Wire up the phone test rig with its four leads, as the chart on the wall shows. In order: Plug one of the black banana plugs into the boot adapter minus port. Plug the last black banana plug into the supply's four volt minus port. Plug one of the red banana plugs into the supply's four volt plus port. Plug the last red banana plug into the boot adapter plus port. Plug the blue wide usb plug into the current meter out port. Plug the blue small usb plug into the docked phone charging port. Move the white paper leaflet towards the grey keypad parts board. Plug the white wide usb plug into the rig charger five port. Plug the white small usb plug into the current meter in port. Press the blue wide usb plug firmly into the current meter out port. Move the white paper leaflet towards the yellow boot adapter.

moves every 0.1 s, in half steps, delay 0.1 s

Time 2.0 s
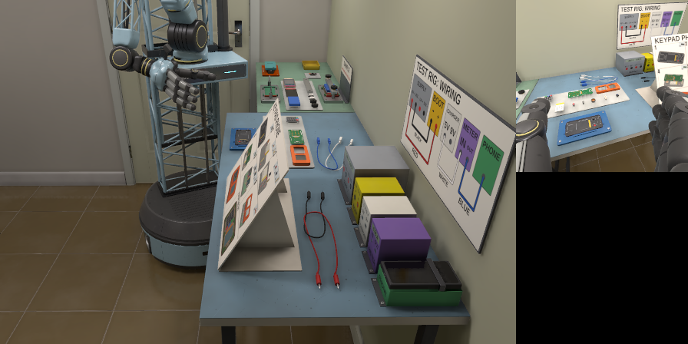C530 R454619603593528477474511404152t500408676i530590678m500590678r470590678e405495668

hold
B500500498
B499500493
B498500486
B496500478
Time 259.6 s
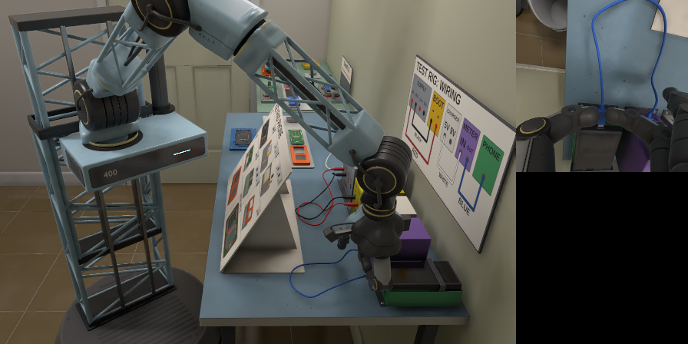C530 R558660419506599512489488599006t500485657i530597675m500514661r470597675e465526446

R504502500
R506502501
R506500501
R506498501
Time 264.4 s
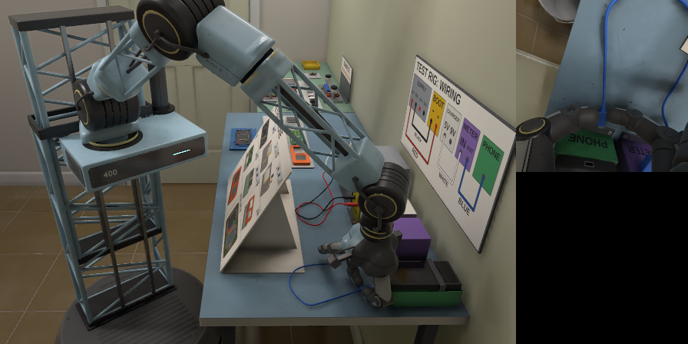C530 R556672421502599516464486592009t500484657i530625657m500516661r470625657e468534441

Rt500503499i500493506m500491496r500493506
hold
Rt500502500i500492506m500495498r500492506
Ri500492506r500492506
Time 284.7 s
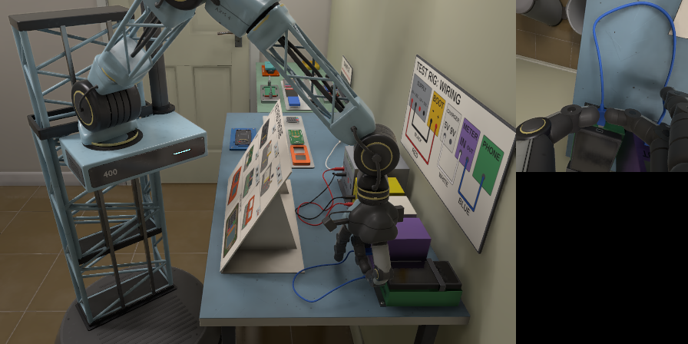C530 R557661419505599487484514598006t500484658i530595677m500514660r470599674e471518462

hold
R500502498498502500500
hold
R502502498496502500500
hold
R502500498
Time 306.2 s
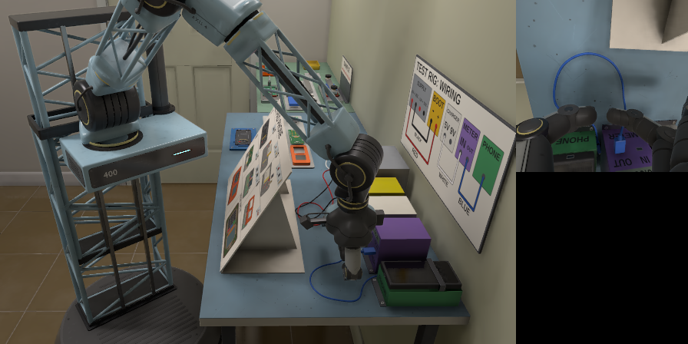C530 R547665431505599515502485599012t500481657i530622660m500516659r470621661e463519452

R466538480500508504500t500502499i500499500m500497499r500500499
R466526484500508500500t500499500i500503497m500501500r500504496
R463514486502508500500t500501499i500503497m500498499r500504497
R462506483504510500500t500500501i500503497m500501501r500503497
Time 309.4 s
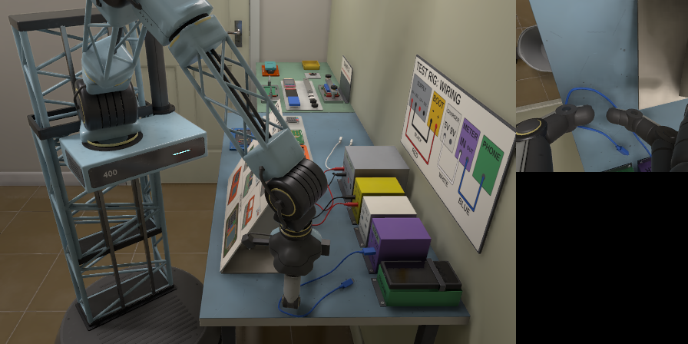C530 R521666418505598518517482597015t500478660i530624658m500516661r470623658e448515446

R612486538495458493500t500502499
R593494529495466495500
R566494520496476498500
R535496512498488498500
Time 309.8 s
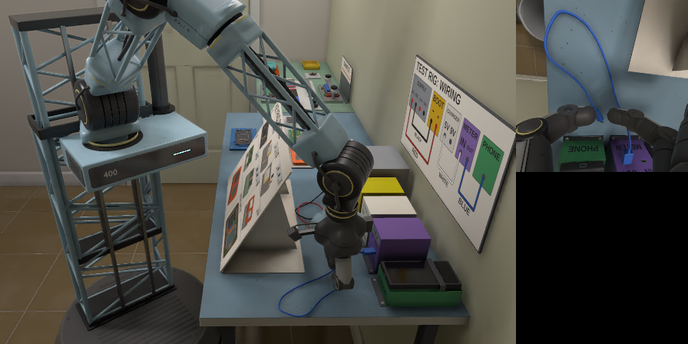C530 R541663424505599516491485598014t500480658i530624658m500517660r470623658e458519448

hold
hold
hold
hold
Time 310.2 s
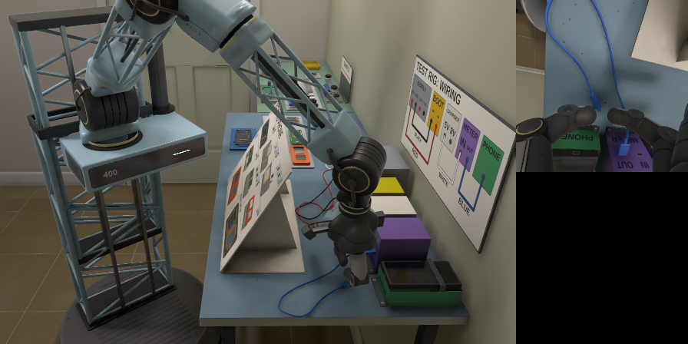C530 R547663426504599515483486598014t500480658i530624658m500518660r470623658e460521448

R499504492496476500500t500503500m500497500
R498506484492452499500t500502499i500499500m500497499r500500499
R500512480492440499500t500501500i500501499m500499500r500501499
R500516482494442499500i500501499m500499500e506518485
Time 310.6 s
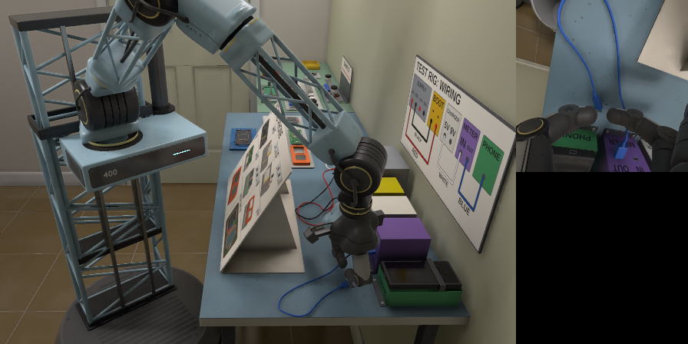C530 R547663425503599513468489594011t500482658i530624658m500516660r470623659e460522447

R499522488492462497500t500502499i500502499m500497499r500502498
R501522494493484495500t500501500i500503497m500499500r500503497
R500520500494498497500t500501499i500502498m500499499
R500516502t500501500m500500501r500505496
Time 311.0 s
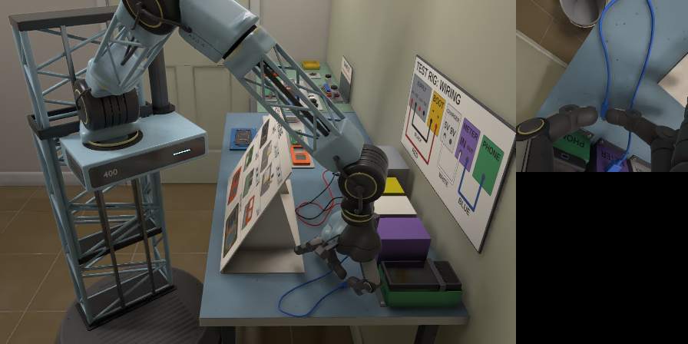C530 R547667422501600508443494582008t500482658i530622659m500514660r470621661e461524445

R500514502
R498510502
R496508503r500501499
R497506506
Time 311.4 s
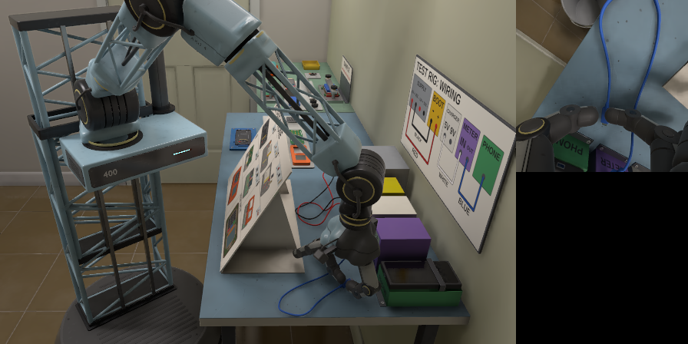C530 R547670422501600507443495582008t500483658i530624657m500514660r470624658e462525445

R497504506
R495502505498500498500
R495502505m500501500
R493502507498500498500
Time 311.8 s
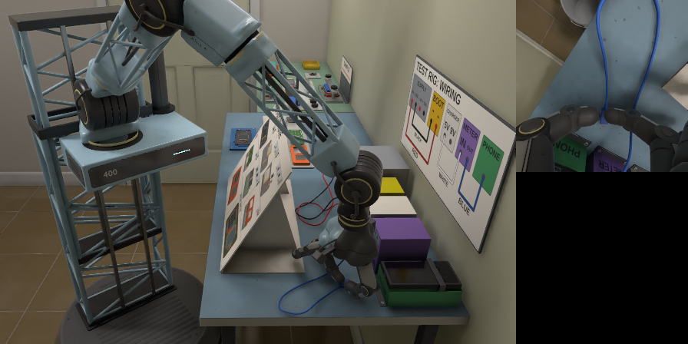C530 R546671423502600507443495582006t500483658i530624657m500513660r470625657e462525445

R495502505
R495502505498500500500m500503501
R498504504
R500508502498500500500m500503502
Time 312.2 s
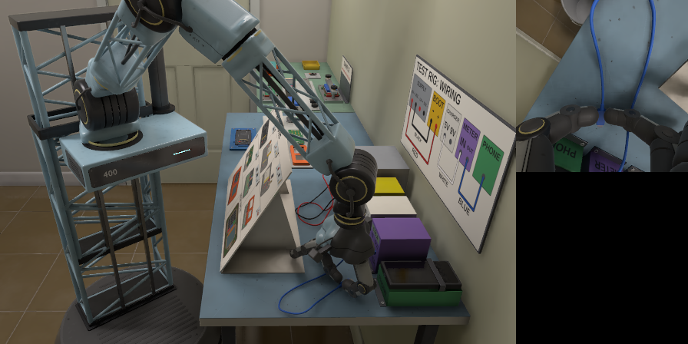C530 R545671424503600506443497582006t500483658i530624657m500513659r470625657e462524446

hold
hold
R500506500502500502500t500501499i500499501m500500501r500499501
R500504500506500503500t500503499i500494505m500497500r500495504
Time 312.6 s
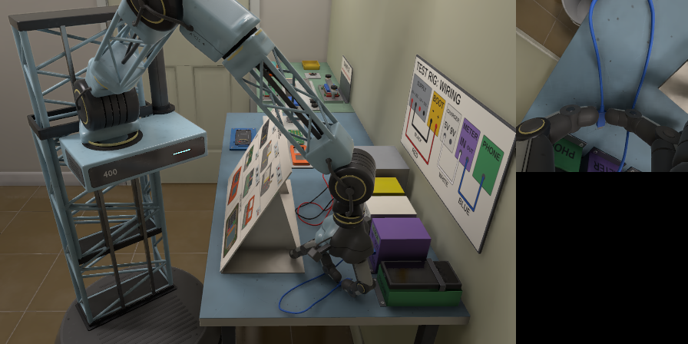C530 R545671425503600505443498582008t500483658i530624657m500514658r470625657e462523446

R500504500507500505500i500493506r500493506
R500504502509500505500i500492506r500493506
R500504502509500507500i500492506r500492506
R498504502511500507500t500503498i500492506m500499500r500492506
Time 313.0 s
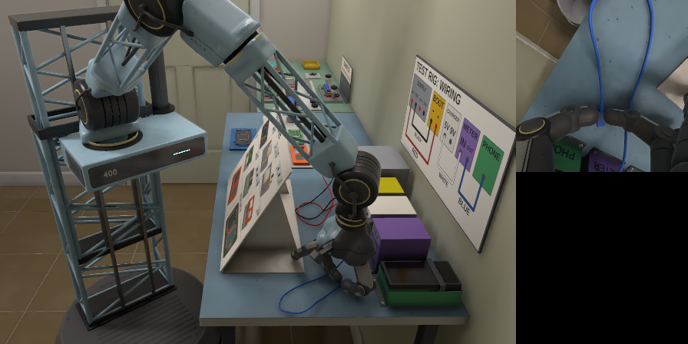C530 R545671425501600508443494582006t500483658i530619662m500512658r470620661e462526444

R500500500511500507500t500503499i500492505m500499501r500492506
R500498500509500507500i500492505r500492505
R500498500507500505500i500493504
R500496502506500503500t500502499i500494504m500499500r500498501
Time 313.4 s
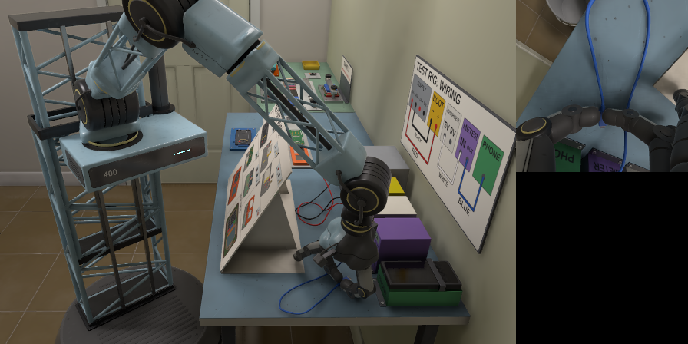C530 R545671425495599516444484581001t500486657i530608669m500510658r470610669e463530441

R500496502t500501500i500501499m500501501r500505497
R500496502t500498500i500513491m500503501r500513491
R500498504t500497501i500516489m500504502r500514489
R500500502i500515489r500512490
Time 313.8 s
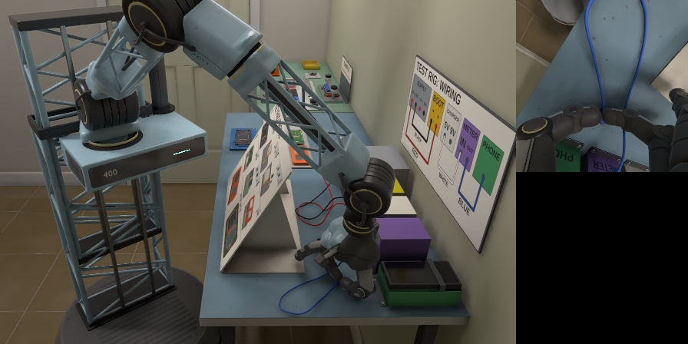C530 R545671425494598519444481581000t500487657i530605671m500510658r470609669e463530440

R500502502494500497500t500498501i500510492r500508493
R500504502491500495500i500506495
R500502502493500495500
Rm500501500
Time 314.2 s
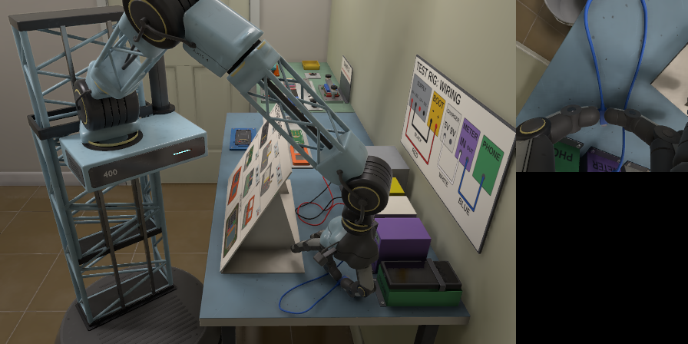C530 R545671426496599516444485581006t500484658i530623658m500513660r470624658e463529442

Rm500502501
hold
hold
R498498500m500502502
R498496502500498500500
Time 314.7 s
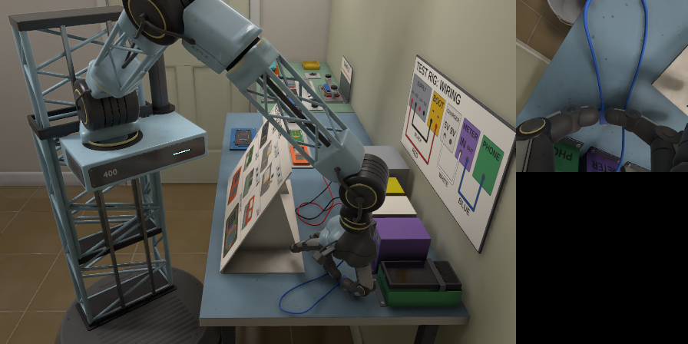C530 R545671426497599514444486582006t500484658i530624657m500514659r470624657e462528442

R498496502500494500500
R498498504500492500500
R498500504500492500500m500499499
R496500503498492498500
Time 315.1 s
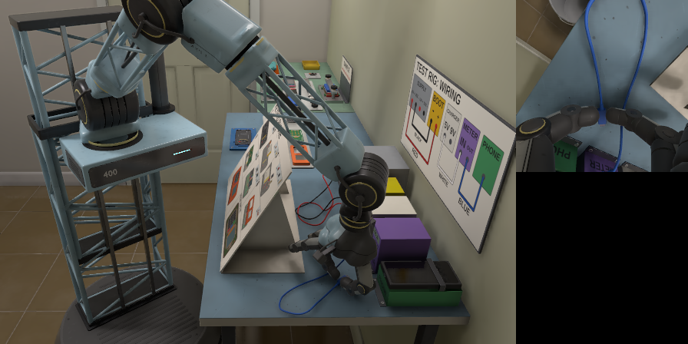C530 R545671426496599514441486580008t500484658i530624657m500515661r470624657e462528442

R498502502496494498500
R498504500495496495500
R500506500493498493500
R500506500493500493500
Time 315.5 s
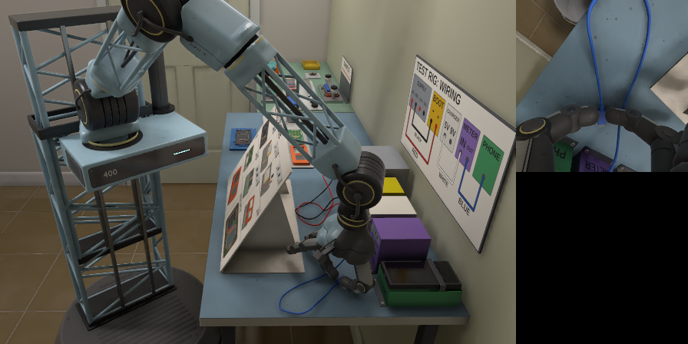C530 R544671426498599512438489577007t500484658i530624657m500515660r470624657e462527443

R500504500495500495500
hold
R500502500
Rt500499500
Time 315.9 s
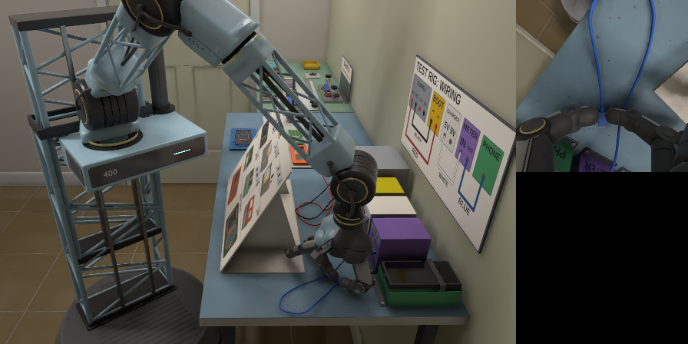C530 R544672426501600508437494578008t500484658i530624657m500515660r470624657e461525444

hold
R500502500500498500500t500501499i500499501m500498499r500499501
R498500502500492500500t500503498i500493506m500495498r500494505
R498500502500490500500r500493506
Rt500503499i500492506r500492506
Ri500492506r500492506
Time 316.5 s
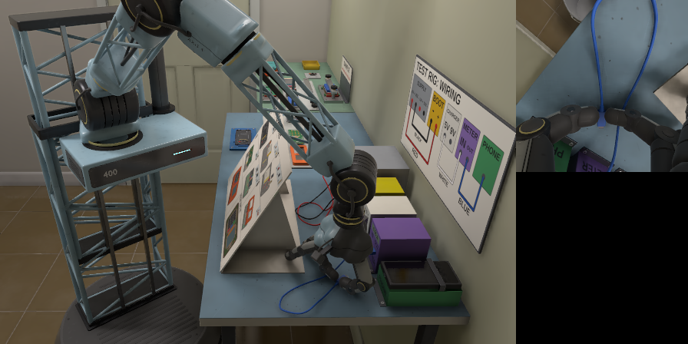C530 R544672427501600508434494575006t500484657i530620661m500513659r470620661e461525444

Ri500492506r500492506
Ri500492505r500492505
Ri500492505r500492505
Ri500492505r500492505
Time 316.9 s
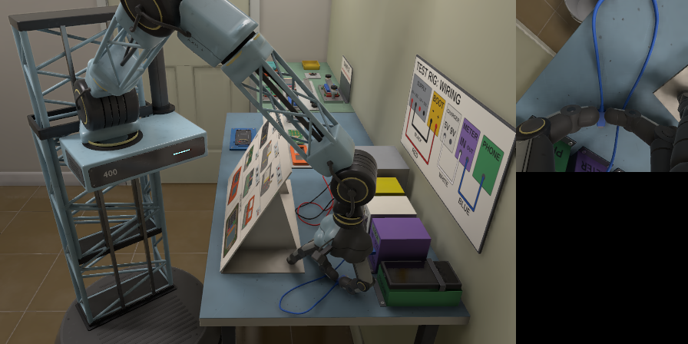C530 R544672427500600508433494574006t500484657i530613666m500513659r470611667e461525444

Ri500492505r500493504
R500494500i500492505r500494504
R500484500
R504478497498506498500t500503499i500492505
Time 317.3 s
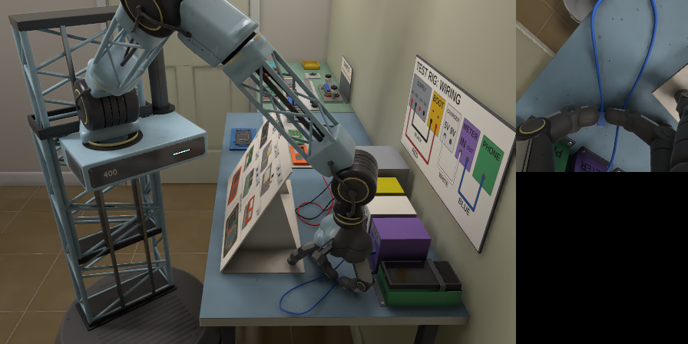C530 R544671427500600509434493574006t500484658i530609669m500513659r470602673e461525444

R507478493498514500500i500494503
R511480489498524500500
R514482488500530500500
R514482486500534498500
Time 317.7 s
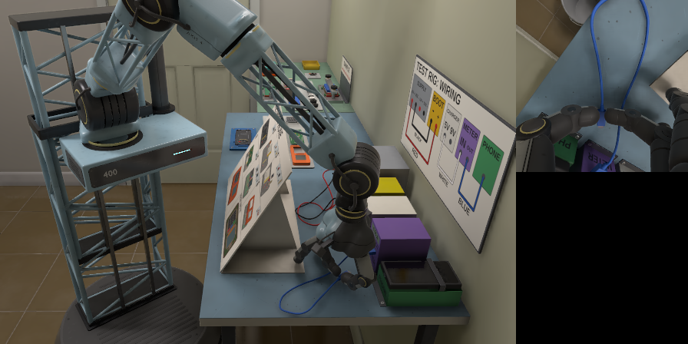C530 R545667426501600508440494580006t500484658i530600674m500514659r470600674e460523446

R514484484500534498500
R514482486500534498500
R516482486500532500500
R514482486500532500500
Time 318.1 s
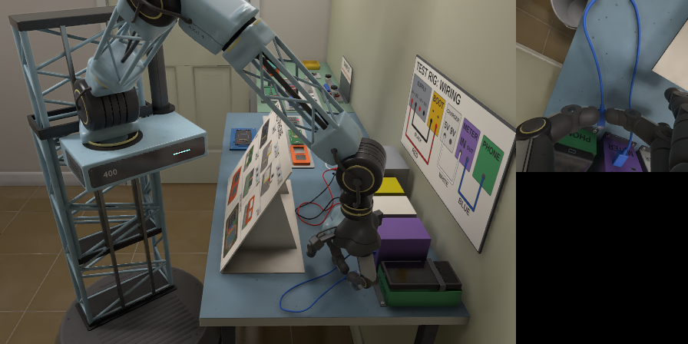C530 R548664423504600508461494592006t500484658i530600674m500514659r470600674e461521448

R516484486500532500500
R518484488500530498500
R522488489500524498500
R525494493500514500500
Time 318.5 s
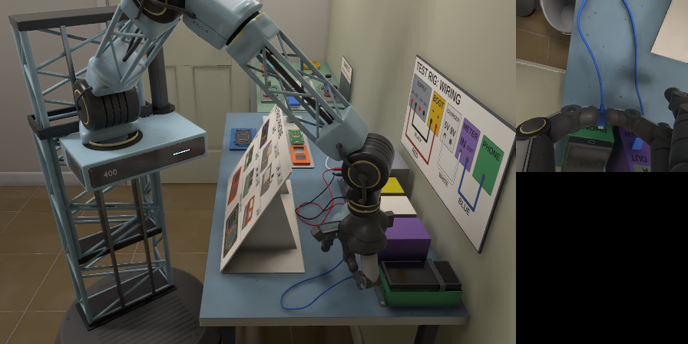C530 R552661420505600507482494598006t500484658i530600674m500514659r470600674e463521450

R527500497
R522502499
R514502500
R508500501
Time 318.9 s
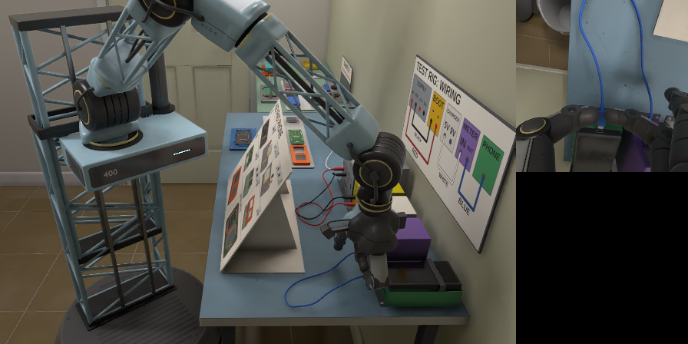C530 R557660419505600507489494599006t500484658i530600674m500514659r470600674e466523450

hold
hold
hold
R500500500494500499500
R502500500490500501500
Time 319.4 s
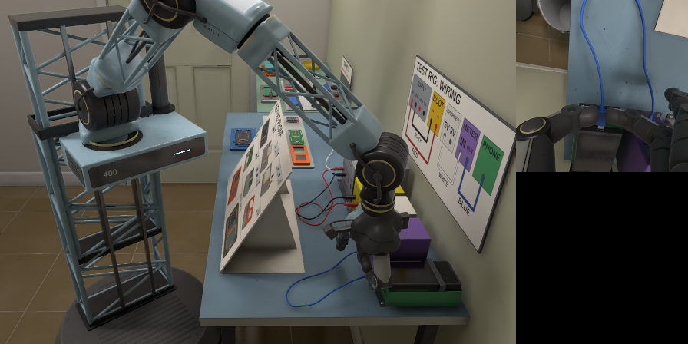C530 R558660419506600506488494599006t500484658i530600674m500514659r470600674e467523450

R502500502488500501500
R502500500490500501500
R502500500492500501500
hold
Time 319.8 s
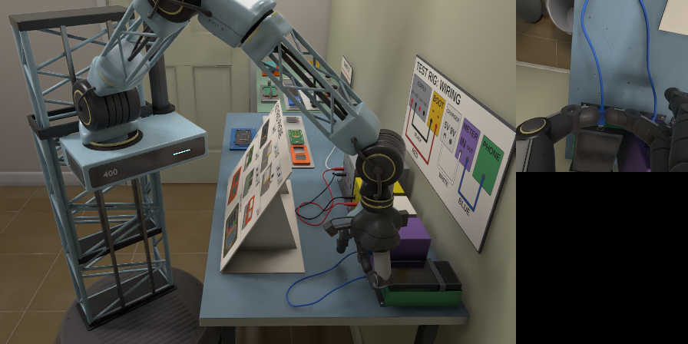C530 R558660419505600500488501599006t500484658i530600674m500514659r470600674e468521454

hold
R502500500
hold
hold
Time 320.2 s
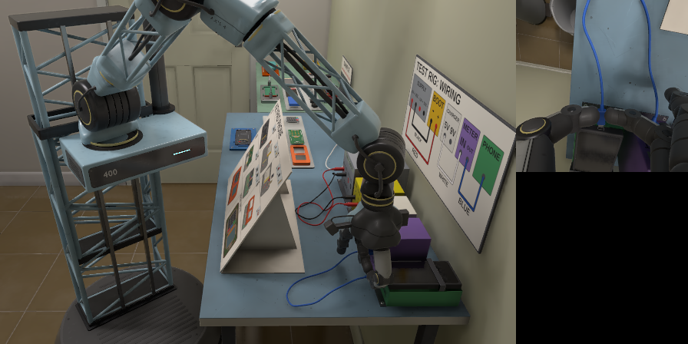C530 R558660419505600498488503599006t500484658i530600674m500514659r470600674e469521455

hold
hold
R498498500
hold
R498498500500500496500
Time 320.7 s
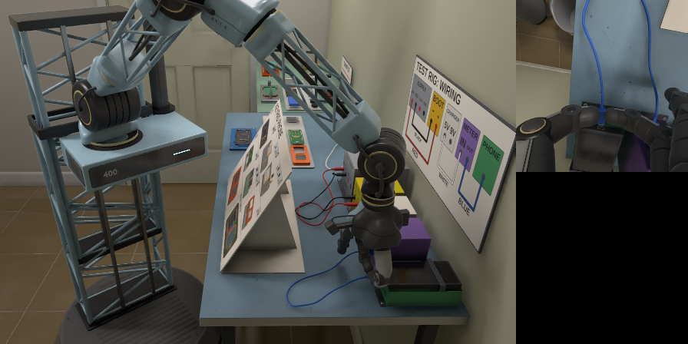C530 R558660419505600498488503599006t500484658i530600674m500514659r470600674e469521456

R498498500501500492500
R496496500501500490500
R498494500501498490500
hold
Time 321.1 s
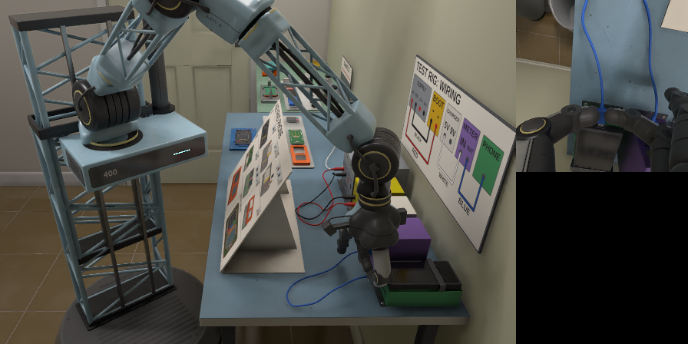C530 R558660419509600498489503599006t500484658i530600674m500514660r470600674e467520455

hold
hold
R500500498500500502500
R500500498500500504500
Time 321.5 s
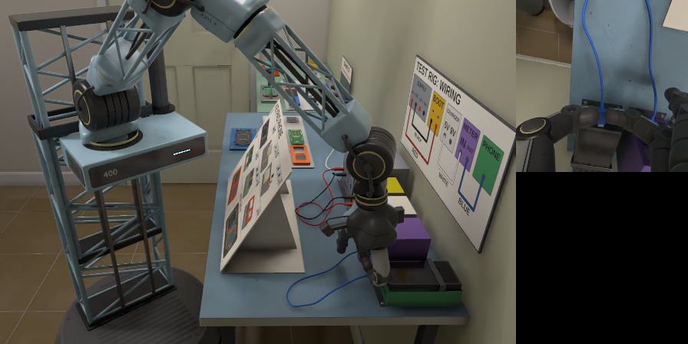C530 R558659419511599498488503599006t500484658i530600674m500514660r470600674e465519454

R502500500
R502500500
R500500500500500502500
hold
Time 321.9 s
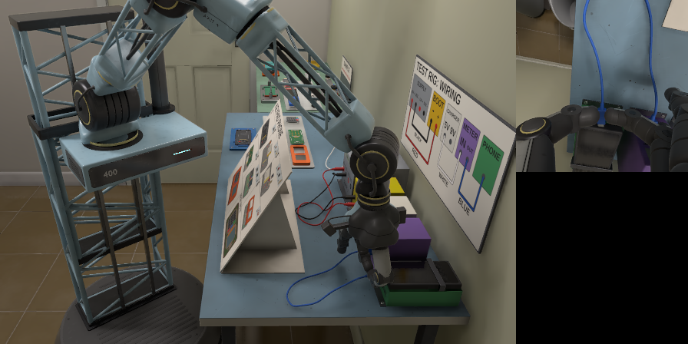C530 R558659419510600498488503599006t500484658i530600674m500514660r470600674e467520454

R502500500
R502500500
hold
hold
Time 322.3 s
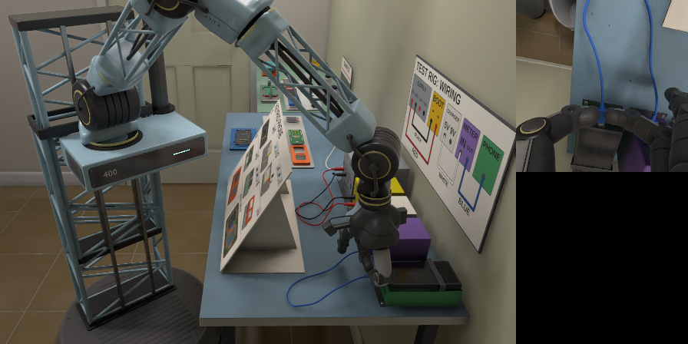C530 R559660419509600498488503599006t500485658i530600674m500514660r470600674e467520455

hold
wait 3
R502500500
hold
hold
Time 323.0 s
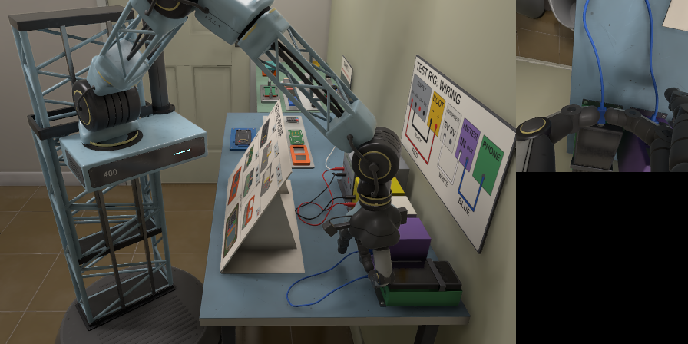C530 R559660419509600498488503599006t500485658i530600674m500514660r470600674e467520455

hold
R496500500
R490500501
R485500504502500500500
R483500510504498500500
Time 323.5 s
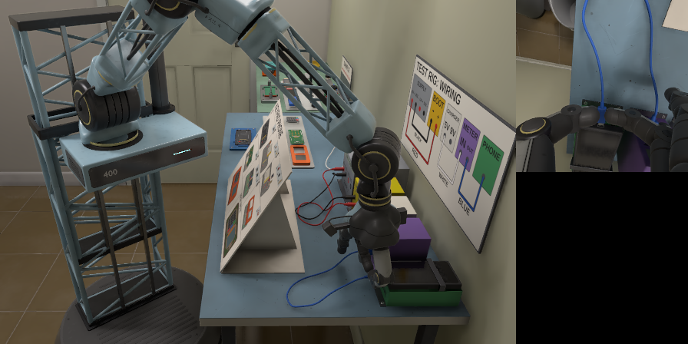C530 R558660419509600498488503599006t500485658i530600674m500514660r470600674e467520455

R478502519506496503500e490494499
R473504527509494505500e488494499
R468504532511492505500
R468504532512492503500
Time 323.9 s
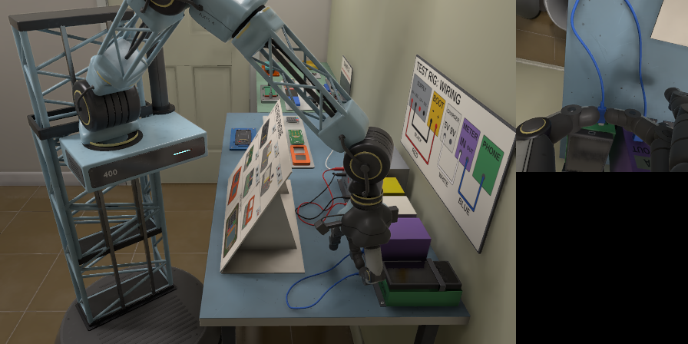C530 R555660422508600501486500599006t500485658i530600674m500514660r470600674e465518454

R470506533510492503500
R474508533510492503500
R476512531511492505500
R476514529511494505500
